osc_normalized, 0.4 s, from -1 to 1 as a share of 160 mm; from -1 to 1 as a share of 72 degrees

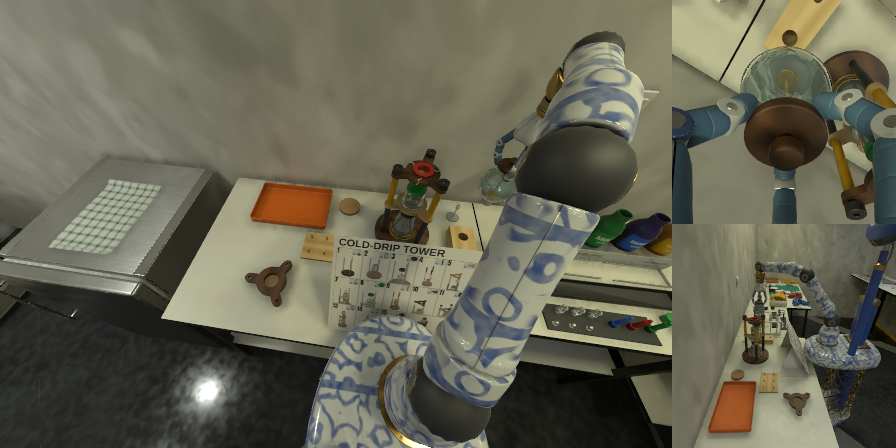R 561 -208 350, 4 -2 -100, -8 100 -3, 48, tips 0 -29 146, 26 16 146, -30 18 146. Base. Head 8 53. Camera 13 161 774, 59 8 -80, 14 -99 0

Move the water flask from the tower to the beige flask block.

[0.000, -0.018, -0.494, 0.005, -0.004, 0.021, 0.54, 0.000, -0.010, 0.001, 0.000, 0.000, 0.000, -0.002, -0.007, 0.003, 0.000, 0.000, 0.000, 0.000, 0.000]
